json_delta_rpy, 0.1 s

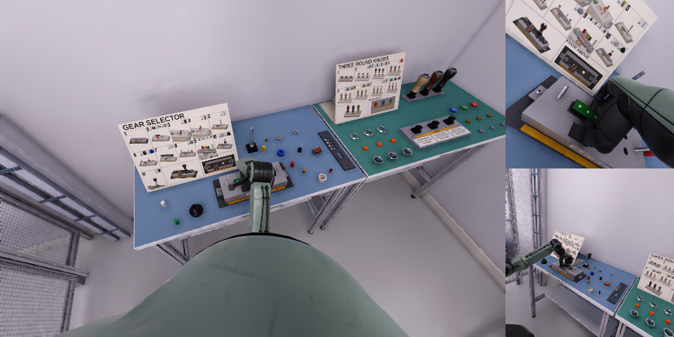R 573 92 889, 2 0 -100, 91 42 1, 11, tips 23 35 129, 24 76 130, 8 54 76, -14 51 67. Base. Camera 102 8 1650, 58 6 -81, 11 -99 0

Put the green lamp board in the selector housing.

{"arm": {"grip": 0.11}}
